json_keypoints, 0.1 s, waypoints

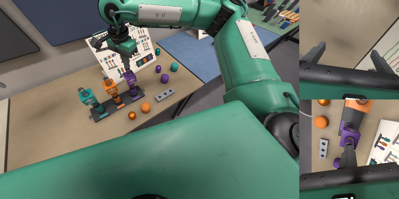R 503 -29 250, 0 -1 -100, 75 66 -1, 0. L 448 460 297, -1 0 -100, -60 80 1, 110. Base. Camera 119 -18 571, 48 -15 -86, -30 -95 0
{"right": {"points": [503.3, -28.3, 370.4, 495.3, -35.8, 250.5, 510.2, -22.5, 250.4]}, "left": {"points": [449.3, 459.6, 417.0, 408.6, 511.6, 297.6, 487.2, 408.1, 296.5]}, "base": [0.0, 0.0, 0.000]}

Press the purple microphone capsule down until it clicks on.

{"right": {"points": [503.7, -29.5, 350.5, 495.1, -35.8, 230.5, 510.3, -22.3, 230.5]}, "left": {"points": [448.3, 459.7, 417.3, 408.5, 511.1, 297.2, 486.6, 407.2, 297.3]}, "base": [0.2, -0.1, 0.000]}
